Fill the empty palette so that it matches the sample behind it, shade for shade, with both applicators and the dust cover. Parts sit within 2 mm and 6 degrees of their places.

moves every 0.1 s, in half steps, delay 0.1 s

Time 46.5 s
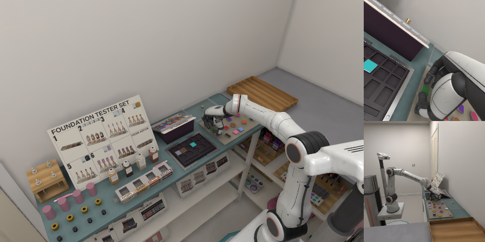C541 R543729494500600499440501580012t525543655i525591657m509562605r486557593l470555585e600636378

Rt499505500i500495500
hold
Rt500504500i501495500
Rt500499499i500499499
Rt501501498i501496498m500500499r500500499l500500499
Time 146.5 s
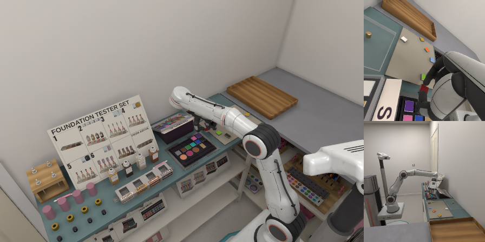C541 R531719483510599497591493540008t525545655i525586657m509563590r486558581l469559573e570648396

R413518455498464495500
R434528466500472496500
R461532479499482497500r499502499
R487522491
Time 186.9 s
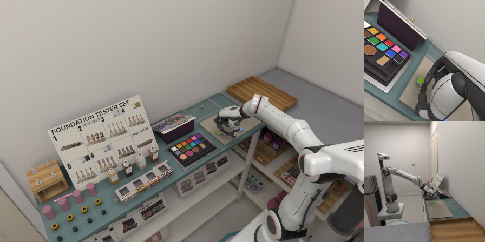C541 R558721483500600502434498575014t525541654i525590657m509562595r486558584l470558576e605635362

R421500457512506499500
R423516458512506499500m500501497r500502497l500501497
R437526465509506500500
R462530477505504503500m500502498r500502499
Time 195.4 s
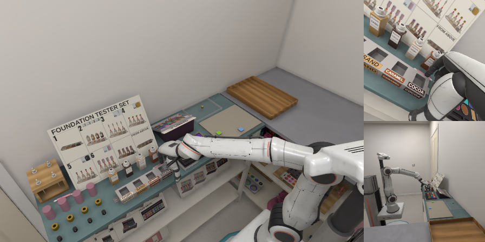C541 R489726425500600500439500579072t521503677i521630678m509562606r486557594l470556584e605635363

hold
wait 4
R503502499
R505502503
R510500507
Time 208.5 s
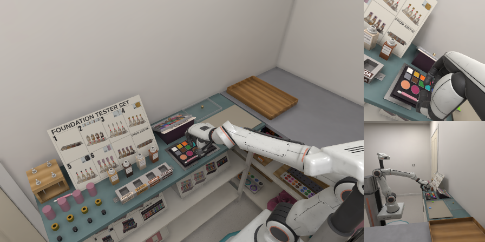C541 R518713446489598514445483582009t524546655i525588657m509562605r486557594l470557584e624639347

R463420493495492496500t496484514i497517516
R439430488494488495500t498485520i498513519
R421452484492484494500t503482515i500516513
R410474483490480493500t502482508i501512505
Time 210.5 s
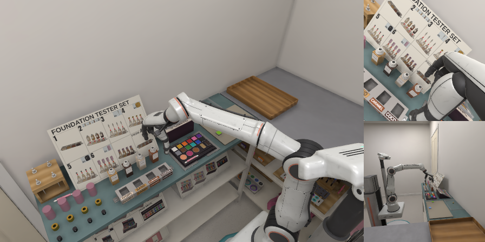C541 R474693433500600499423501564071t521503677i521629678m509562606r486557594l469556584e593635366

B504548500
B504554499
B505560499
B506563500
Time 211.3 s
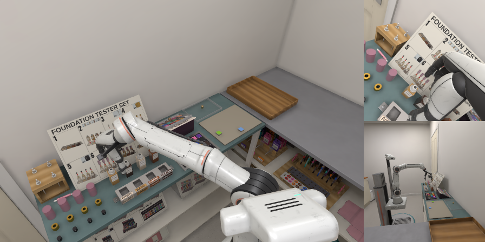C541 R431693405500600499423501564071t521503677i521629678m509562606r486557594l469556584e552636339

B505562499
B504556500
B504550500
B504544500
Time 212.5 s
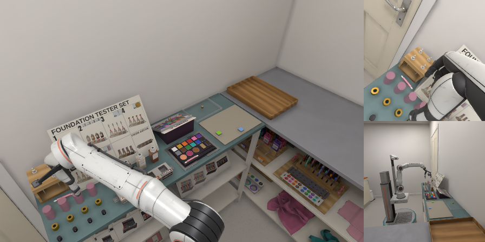C541 R397693383500600499423501564071t521503677i521629678m509562606r486557594l469556584e514636314

R499512502502492496500
R495526502504484491500
R490540502506476487500
R488548503507470486500
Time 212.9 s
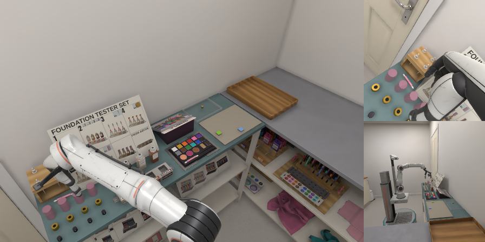C541 R396697383505600502419503558071t521503677i521629678m509562606r486557594l469556584e513636315

R488554503508468484500
R487556500510470485500
R488556501512470486500
R491554500511470487500
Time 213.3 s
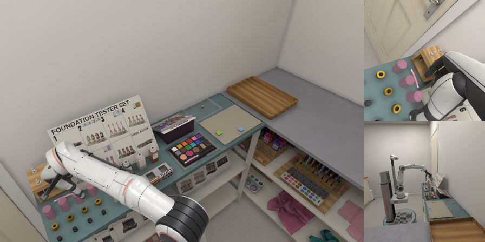C541 R393709384516598511408511537071t521503677i521629678m509562606r486557594l469556584e506637319

R493548501509476491500
R496538500507484495500
R498520499503492499500
hold
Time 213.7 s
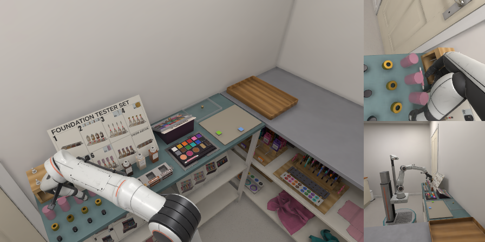C541 R392719385521596520404516523071t521503677i521629678m509562606r486557594l469556584e502638321

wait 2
R504498500500500500500
hold
R503500499
R502506501
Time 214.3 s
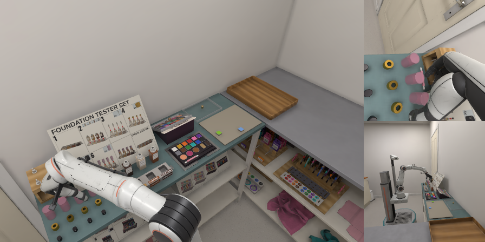C541 R392719384520596520404515522071t521503677i521629678m509562606r486557594l469556584e502638321

R504510502
R504510500
R503508499
R502506501
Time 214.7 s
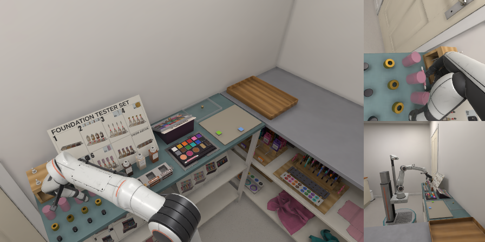C541 R392721385520596520404516522071t521503677i521629678m509562606r486557594l469556584e502638321

R502506501
R503504499
R503504499
R503498499
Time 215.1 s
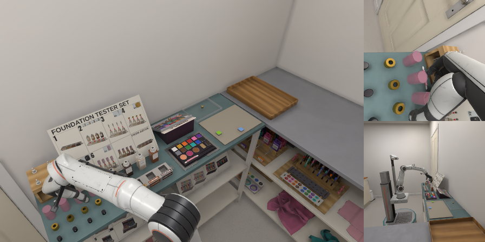C541 R392723385520596520404515522071t521503677i521629678m509562606r486557594l469556584e502638321

hold
hold
hold
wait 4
R501500498500498500500
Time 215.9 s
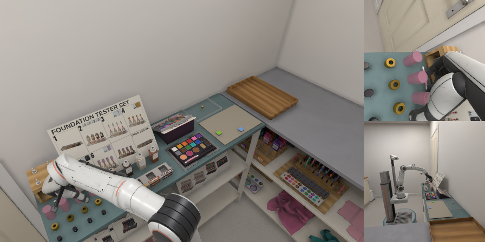C541 R392723385520596520404515522071t521503677i521629678m509562606r486557594l469556584e502638321

R495500488500494500500
R486500478500488500500
R477500469500482500500
R471500464500480500500
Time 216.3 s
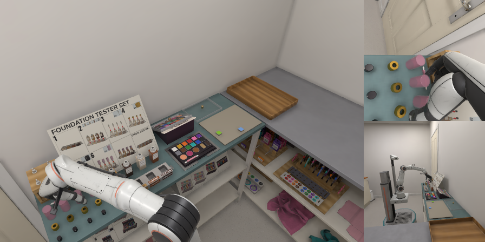C541 R388723380518596522402515514071t521503677i521629678m509562606r486557594l469556584e501638321

R469500463500478500500i501501499
R472500466500480500500
R480500472497484501500
R487500480497488501500i501501500
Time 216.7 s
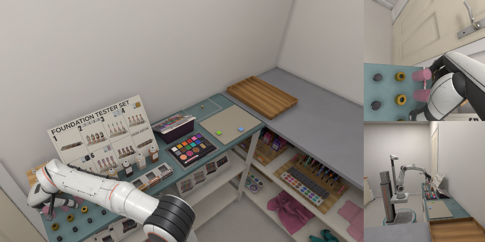C541 R382723373515596525401515500071t521503677i521630677m509562606r486557594l469556584e498639321

hold
Ri501501501
hold
Ri500500501
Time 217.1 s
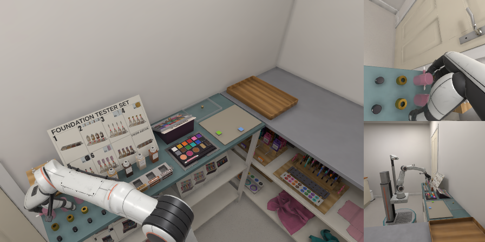C541 R381723372513596525401515497072t521503677i522630678m509562606r486557594l469556584e498639321

R502490501
R502468501
R502446501
R503434499
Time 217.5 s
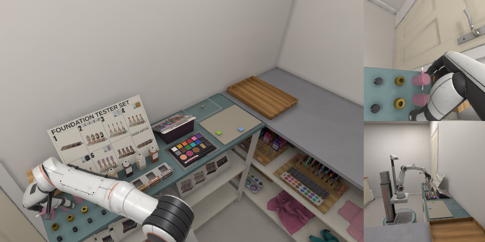C541 R381719372514596524401515497072t521503677i522630678m509562606r486557594l469556584e498639321

R504442500
R504466500
hold
R502500501
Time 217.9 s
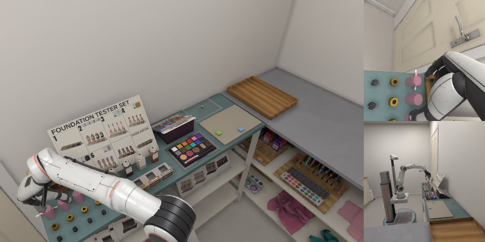C541 R381709372513596524401515497072t521503677i522630678m509562606r486557594l469556584e499639320

Ri500499500
R498498499502502501500t500505500i500497500
R491498496506510501500t500510500i500492500
R487500491510514503500t500512500i500490500
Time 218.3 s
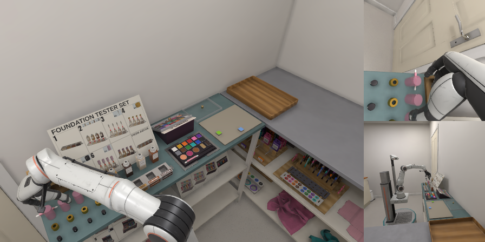C541 R380710372514596525401515499068t521506677i522628678m509562606r486557594l469556584e499639320

R485500490512516503500t500512500i500490500
R485500490512518503500t500510497i499490498
R482502491513518502500t500509492i500489492
R482504491513516502500t500510485i500488485
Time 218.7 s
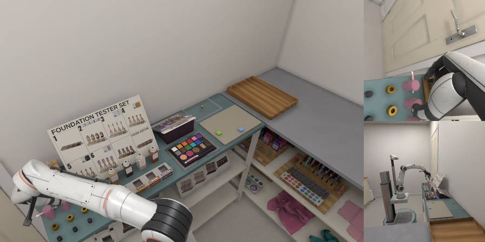C541 R376710370517593532402512515044t522522674i521612676m509562606r486557594l469556584e497639318

R482502491513516502500t501507485i502488480
R484502492513518500500t500503491i502490486
R484502492513518500500t501506492i502490493
R482502491513516500500t502511495i501491499
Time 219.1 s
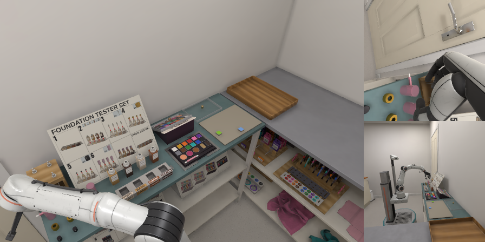C541 R373711369520591537404510528030t522529660i524599657m509562606r486557594l469556584e493640317

R480502490513516500500t502511496i501488500
R482502491513516500500i501490500
R482502491512518497500t501504500i501495500
R482502491512518497500t500506500i500497500
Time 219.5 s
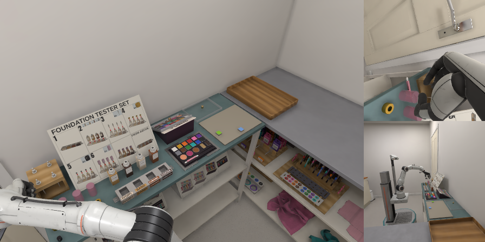C541 R368711368526587542409507541012t524541655i525586657m509562606r486557594l469556584e487643316

R481504493512516497500i500499500
R481504493513516495500t500499499i501496499m500500499r500500499
R481502493513518495500t500499500i500499500m499500500r499500500
R482504491512518495500t500504500
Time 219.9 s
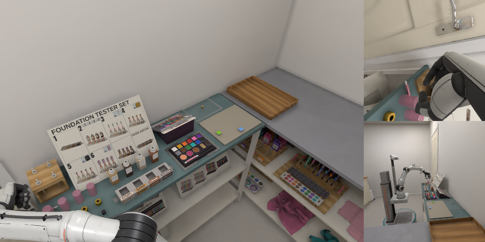C541 R364712366533582546415505553008t524544655i526584656m509562605r486557594l469556584e477647314

R481504493512518495500t500504499i500498499m500500499r500500499l501500500
R483506494512518495500t500502500i499500500m500500501r501500500
R484508497512516495500t500501500i500499500m501500500
R486510497512516493500t500503499i500497499m500500499r500501498l500500499
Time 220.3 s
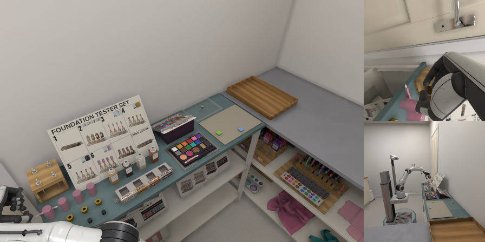C541 R360713365543577547425502566004t524547655i525584657m509562605r486557594l470556584e463658312

R489514499511516492500t501500500i500501500m500500501r499500500l500500501
R494518504510514494500t500501500i500501500m500500501
R499520506507512495500
R505520509504508495500
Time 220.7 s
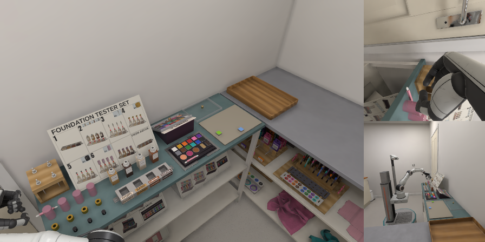C541 R358717365552572547433500574003t525549654i526584656m509562606r485557594l470556585e454668311

R508520511504504497500
R513518511503502499500
R514520512
R514518512
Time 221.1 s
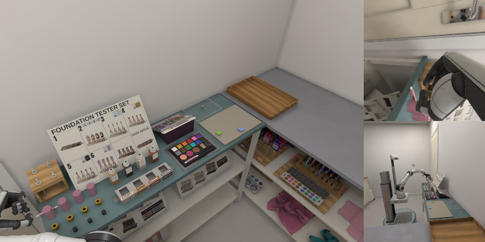C541 R360721367554570547434500575003t524549654i526584656m509562606r485557594l470556585e453668312

R514518512
R515518510
R513516511
R510512507
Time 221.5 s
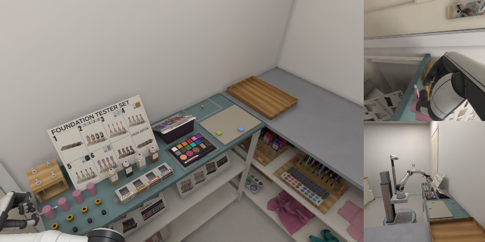C541 R362726370554570547434500575003t524549654i526584656m509562606r485557594l470556585e455666313

R507506504
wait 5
R503496499
hold
hold
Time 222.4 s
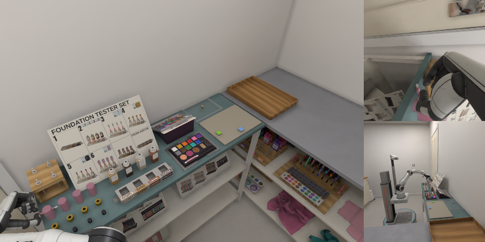C541 R363727371554570547434500575003t524549654i526584656m509562606r485557594l470556585e456665313

hold
R504500500
R504504500
R503506499
R503508499
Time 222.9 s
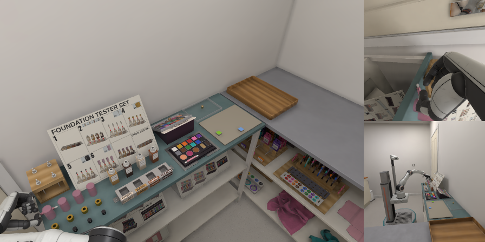C541 R363728371554570547434500575003t524549654i526584656m509562606r485557594l470556585e456665313

R503510499
R503510499
R502510501
hold
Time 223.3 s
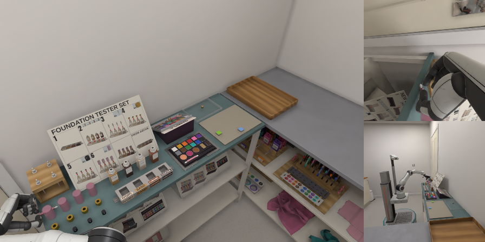C541 R363730371554570547434500575003t524549654i526584656m509562606r485557594l470556585e456665313

R503500499
hold
hold
Rt500502500i500499500
Rt500505500i500495500
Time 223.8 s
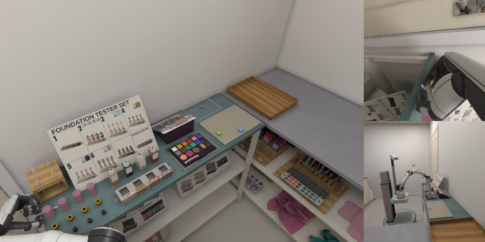C541 R363731371554570547434500575002t524549654i526584656m509562606r485557594l470556585e456665313

R502500501
Rt500504500i501495500
Rt500503500i501495500
Rt500503500i501495500
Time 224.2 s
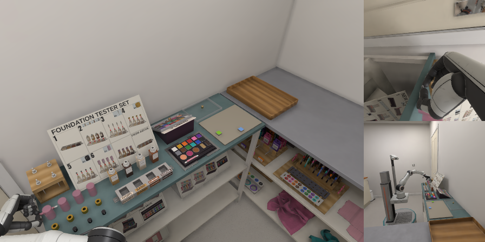C541 R363731371554570547434500575000t524554654i526579657m509561606r485557594l470556585e455666313

Rt500499500i500499500
Rt500502498i500498498m500500499r500500499l501500499
Rt501505497i501495497m500500496r500500496l501500496
Ri501495497m500499495
